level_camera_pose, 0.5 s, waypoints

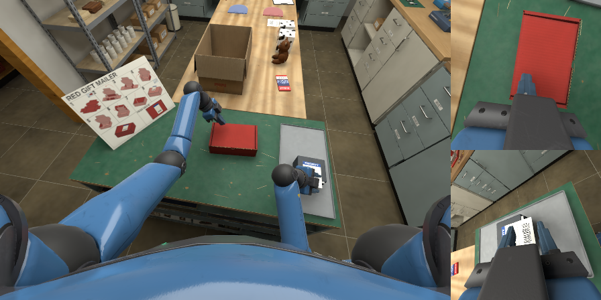R 352 647 250, 75 64 14, -20 42 -89, 47. L -16 653 569, 50 86 3, -10 9 -99, 0. Base. Head 0 58. Camera 769, 0 85 53, 100 0 0
R588662313575564514480542411047 L496663392550586503490509401000 B500500500 E500500

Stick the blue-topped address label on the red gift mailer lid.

R589668317575564514481542411047
